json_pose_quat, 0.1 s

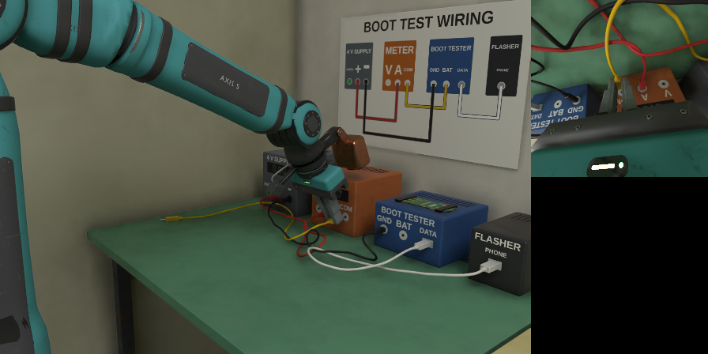R 642 228 49, 48 13 -87, -27 96 0, 10. Camera 152 -617 344, 36 91 -22, 93 -37 0
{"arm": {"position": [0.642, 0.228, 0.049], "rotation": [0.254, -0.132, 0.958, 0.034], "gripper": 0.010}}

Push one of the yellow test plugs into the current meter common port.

{"arm": {"position": [0.649, 0.229, 0.050], "rotation": [0.254, -0.131, 0.958, 0.034], "gripper": 0.000}}
